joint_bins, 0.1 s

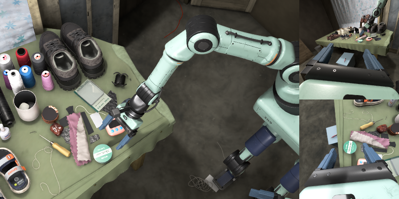R joints 41 47 6 95 133 18 2, 456 -435 121, 67 -2 -74, 0 -100 2, 82. L joints 20 53 -5 136 105 80 -52, 291 51 239, 57 -82 -7, -76 -49 -43, 94. Torso joints 292. Camera 837 -2 1763, -32 -25 -91, -75 66 8

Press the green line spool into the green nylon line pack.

124 137 127 115 131 117 132 222 128 128 128 128 128 128 128 255 128
